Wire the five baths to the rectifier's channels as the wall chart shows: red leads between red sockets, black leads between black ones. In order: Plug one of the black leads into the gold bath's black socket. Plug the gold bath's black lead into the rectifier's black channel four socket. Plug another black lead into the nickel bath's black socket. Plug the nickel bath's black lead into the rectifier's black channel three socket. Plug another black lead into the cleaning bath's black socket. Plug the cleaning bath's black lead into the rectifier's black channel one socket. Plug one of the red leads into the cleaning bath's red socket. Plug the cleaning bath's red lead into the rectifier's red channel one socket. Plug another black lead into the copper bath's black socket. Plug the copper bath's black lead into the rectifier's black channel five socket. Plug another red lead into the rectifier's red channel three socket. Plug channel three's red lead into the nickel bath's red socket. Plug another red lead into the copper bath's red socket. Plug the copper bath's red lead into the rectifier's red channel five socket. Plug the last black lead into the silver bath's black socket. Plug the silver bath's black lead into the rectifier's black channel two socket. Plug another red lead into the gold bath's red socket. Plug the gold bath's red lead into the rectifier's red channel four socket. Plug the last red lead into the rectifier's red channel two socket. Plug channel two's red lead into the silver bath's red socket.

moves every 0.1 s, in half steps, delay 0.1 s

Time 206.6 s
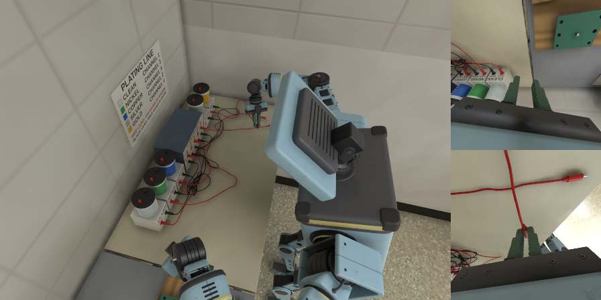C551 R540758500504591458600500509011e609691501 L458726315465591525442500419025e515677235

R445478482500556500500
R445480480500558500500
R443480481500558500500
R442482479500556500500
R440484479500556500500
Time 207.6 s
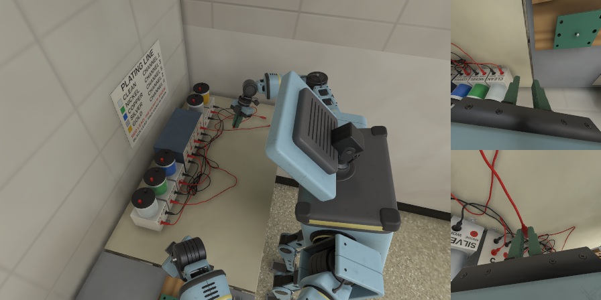C551 R510749490467591474561500421011e604689501 L458726315465591525442500419025e515677235

R445494480500558500500
R445498480499558498500
R448500484500558500500
R450502483500558500500
R445508482500558500500
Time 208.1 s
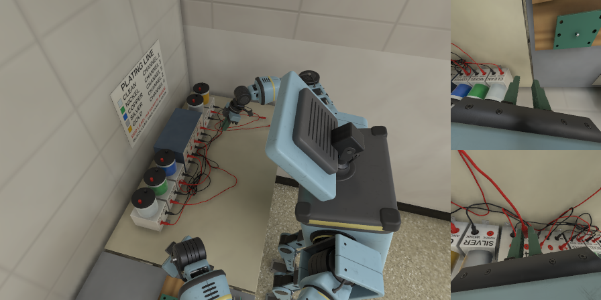C551 R495749485458591495512500401011e592688500 L458726315465591525442500419025e515677235

R439514482500556500500
R437528482500544500500e421500478
R444542485500526500500e431506478
R460540490e456512483
R482524497e479510491
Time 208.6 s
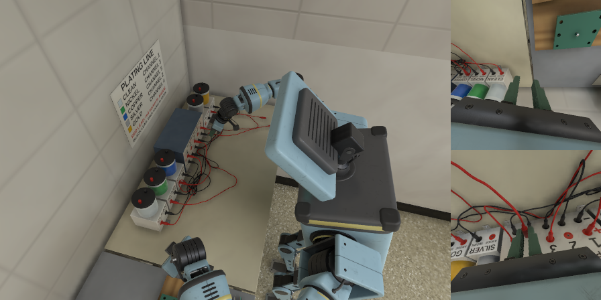C551 R479757480460591511475500403011e574690495 L458726315466591525442500419025e515677235

R496508501e498502499
hold
hold
hold
R487500504501500504500
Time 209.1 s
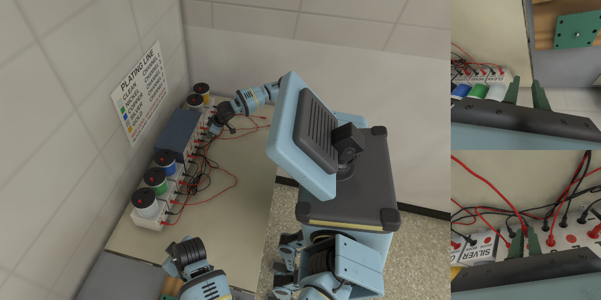C551 R478758481460591511475500403011e573690494 L458726315465591525442500419025e515677235

R471500508502500508500
R465500510
R469500507
R476500505
R482500503
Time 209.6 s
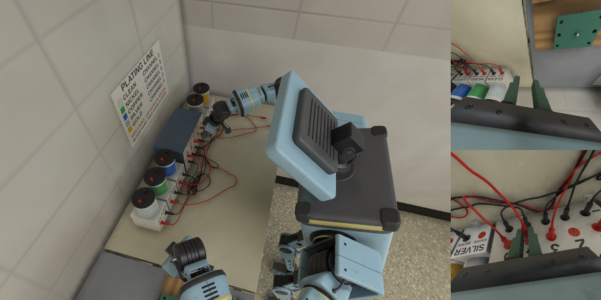C551 R471758483457589512475500403011e568691492 L458726315465591525442500419025e515677235

R487500504
R485498504
R483498505
hold
hold
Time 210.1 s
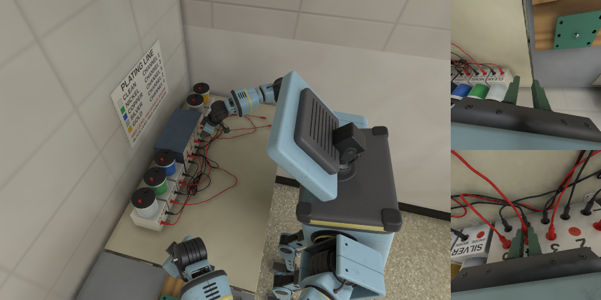C551 R471758483459590511475500403011e567691491 L458726315465590525442500419025e515677235

hold
R496500501
R506500498
R508498498
R506494498
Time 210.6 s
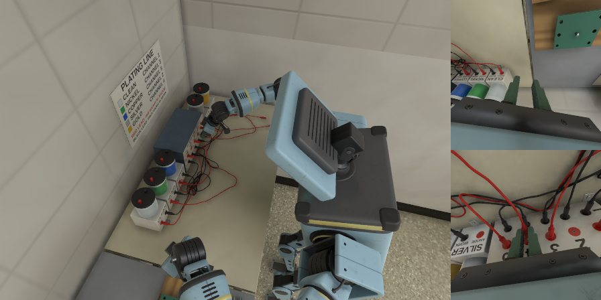C551 R471758482456589512475500403011e569691492 L458726315465591525442500419025e515677235

R496494501
R488498503
R487502504
R490500503
hold
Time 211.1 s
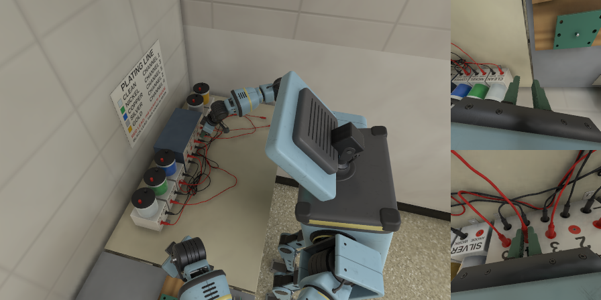C551 R470757483457590512475500403011e567692492 L458726315465591525442500419025e515677235

hold
hold
R484500502
R472502506
R472502506e478496488
R469502507
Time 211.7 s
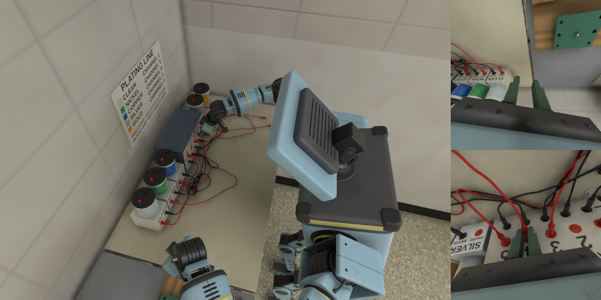C551 R468757483459590511474501403011e565691490 L459726315465590525442500419025e515677235

R471502508
R480502503
R496500499
R505500496
R507500496
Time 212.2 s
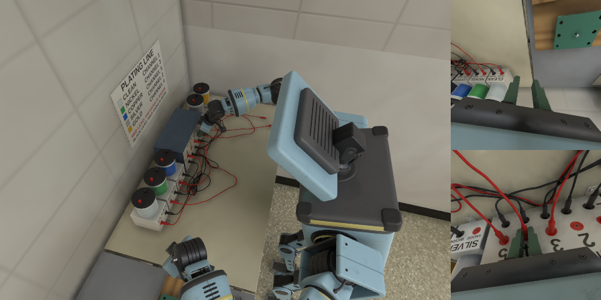C551 R466757484457589512474501403011e565691490 L458726315466591525442500419025e515677235

hold
hold
R505500496500500500515
hold
hold
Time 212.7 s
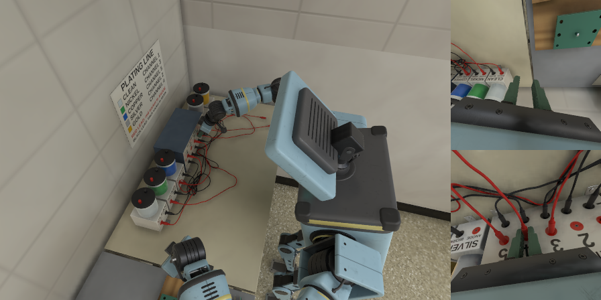C551 R467758483456589512474501403022e565691491 L458726315465591525442500419025e515677235

hold
R502496499
R512476497
R527450492
R545424490
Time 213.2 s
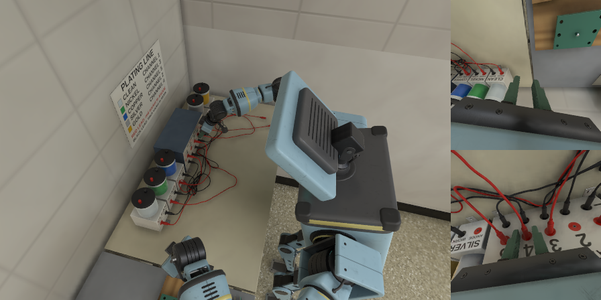C551 R470752482456589512474500403026e569689492 L458726315466591525442500419025e515677235

R554410487
R551414488e544464517
R540430489
R525460493
R510484497499500498500
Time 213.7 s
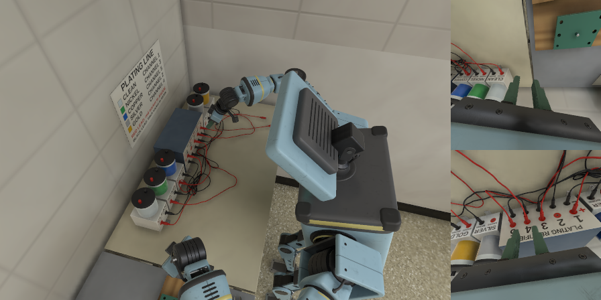C551 R481733479456589512474500403026e579682496 L458726315466591525442500419025e515677235

hold
R500500500
hold
hold
hold
B500496500
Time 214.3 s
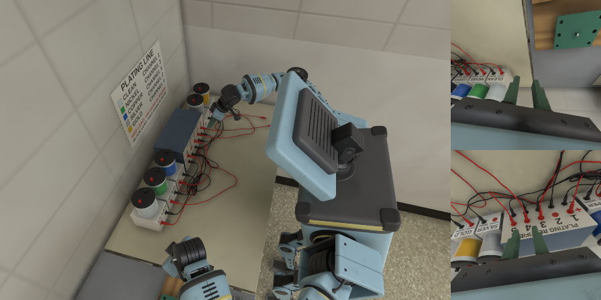C551 R482732479456589512474500403026e579682496 L458726315465591525442500419025e515677235

B500489500
B500482500
B501476500
B501471500
B500468500
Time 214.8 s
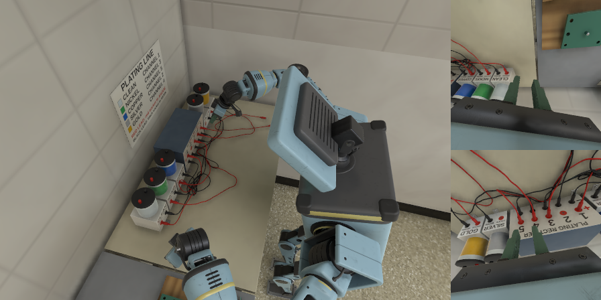C551 R484732489456589512474500403026e582682506 L460726325465590525442500419025e518677245

B500467500
B501468500
B501470500
B500475500
B500480500
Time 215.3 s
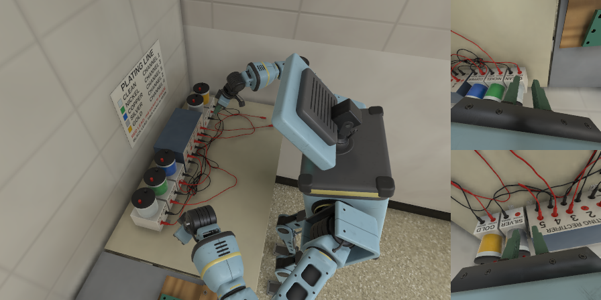C551 R489733507456589512474500403026e586682522 L465726342465591525442500419025e522677261

B500487500
hold
hold
hold
hold
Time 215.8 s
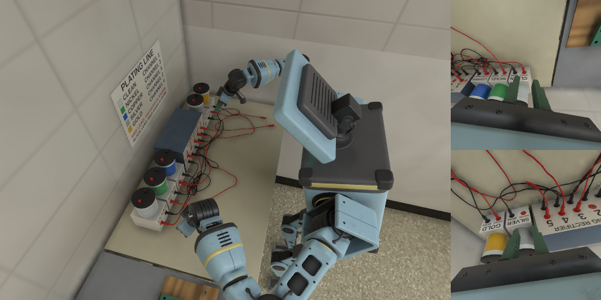C551 R489732508456589512474500403026e587682525 L466726343465591525442500419025e523677264

hold
hold
hold
hold
R522508512500492500505
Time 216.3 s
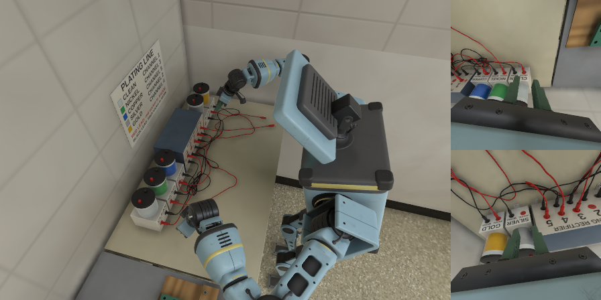C551 R489732508456589512474500403026e587682525 L466726344465591525442500419025e523677264

R544518525500480500500
R552522529500462500500
R545518527500448500500
R538518523500440500500
R535516519500438500500
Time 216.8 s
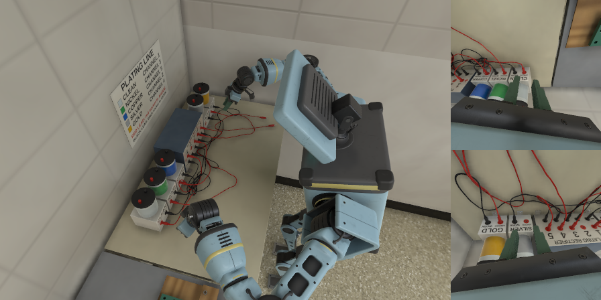C551 R501737515455589495511500401031e602686529 L466726344465590525442500419025e523677264

R537516521499438498500
R538516523499438498500
R538516523500438500500
R539518522500438500500
R539518522500440500500e500500500
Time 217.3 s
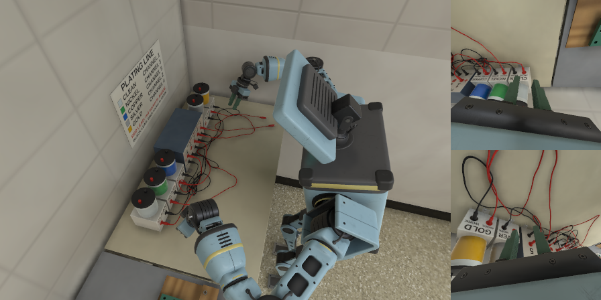C551 R511742521466590472563500423031e607689530 L466726344465591525442500419025e523677264

R541520522502438499500
R541520522502438499500
R542522524500438500500
R542522524500438500500
R541522522502440499500
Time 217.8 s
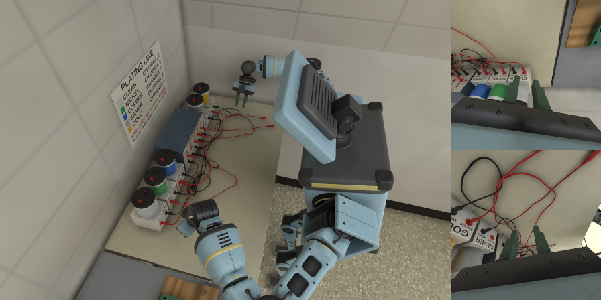C551 R524748528489590457597500475031e604690529 L466726344465591525442500419025e523677264

R541522522502440499500
R541520522500438500500
R541522520500438500500e481500497
R541522522502438501500e483498499
R539522520502438501500e487502497
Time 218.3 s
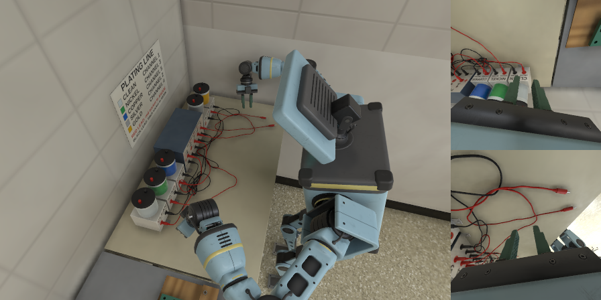C551 R535754533513590459595500531031e599691529 L466726344465591525442500419025e523677264

R538522518500440500500
R538524516500440500500
R538522516502438501500
R540526518502438501500
R545532519500444500500
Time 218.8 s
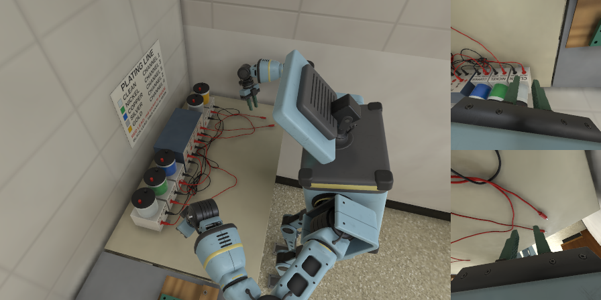C551 R544760537531591472567500574031e599693528 L466726344465591525442500419025e523677264

R550542517500460500500
R552548515500476500500
R536534509
R513514503
hold
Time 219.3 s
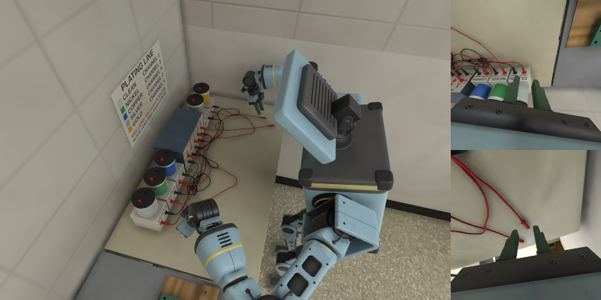C551 R555769540537590479550500587031e604695529 L466726344465591525442500419025e523677264

hold
hold
hold
R507516494500496500500
R515534487500494500500e508500500
R521542486
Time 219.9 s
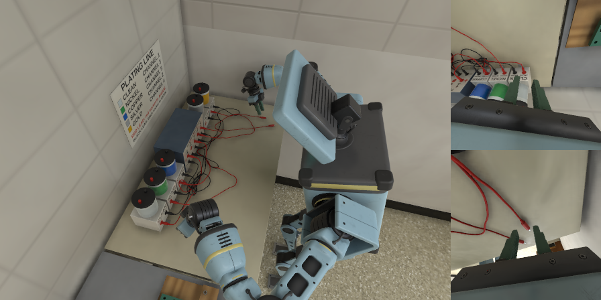C551 R555771540537591479549500587031e605695529 L466726344465591525442500419025e523677264

R520540488
R512530492
R505512496
hold
R500504500
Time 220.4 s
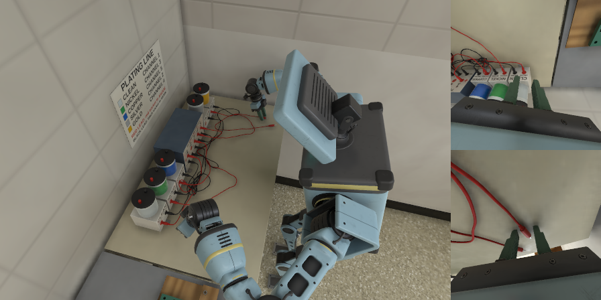C551 R559778538537591480548500588031e606696529 L466726344465591525442500419025e523677264

hold
hold
R499504498500500500469
hold
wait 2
R496490495
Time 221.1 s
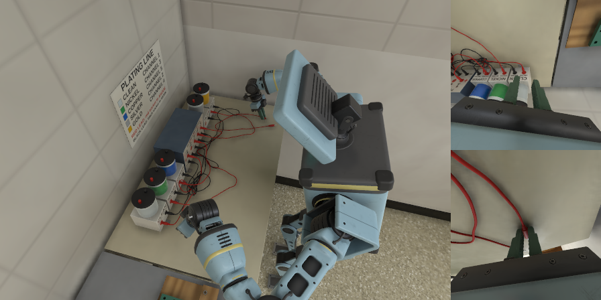C551 R559778537537591480548500588011e606696529 L466726344465591525442500419025e523677264

R488466487
R469444471501506502500
R451436451500520500500
R443444443499536498500
R444458447499548498500
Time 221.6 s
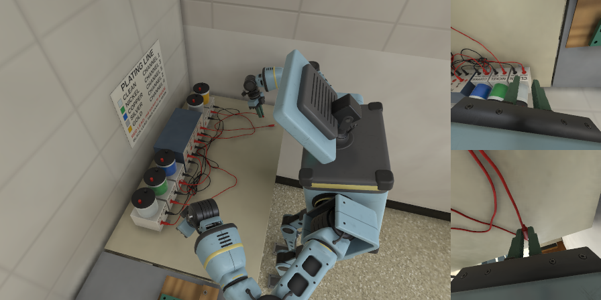C551 R549765528534591475560499580011e604694529 L466726344465590525442500419025e523677264

R449468452500554500500
R452474455498558501500e496488499
R454476455498558501500
R454478455500558500500
R452482453500558500500
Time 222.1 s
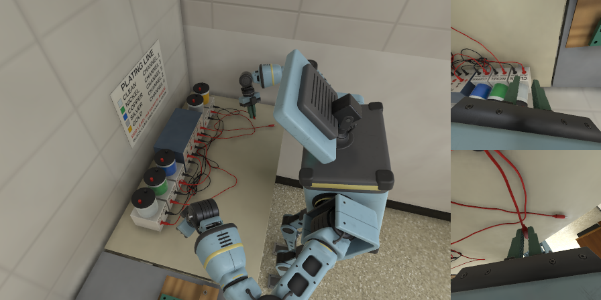C551 R537758517519591462590500544011e602692529 L466726344465590525442500419025e523677264

R449482452500558500500
R449482450500556500500
R449482450500556500500
R449484450500558500500
R449486450500558500500e494490500
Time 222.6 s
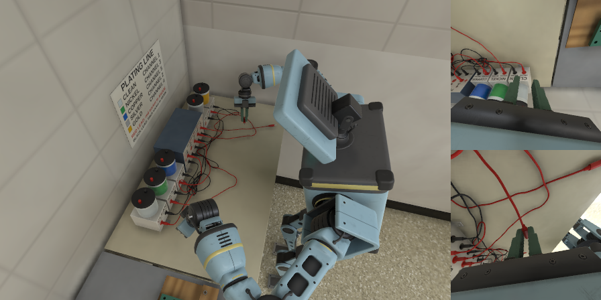C551 R524753504497591458600500492011e601691529 L466726344465591525442500419025e523677264

R446486449501556502500e489488499
R446486449500556500500e481492497
R446488449498558501500e476494496
R448492448498558501500e469494494
R448492448500558500500
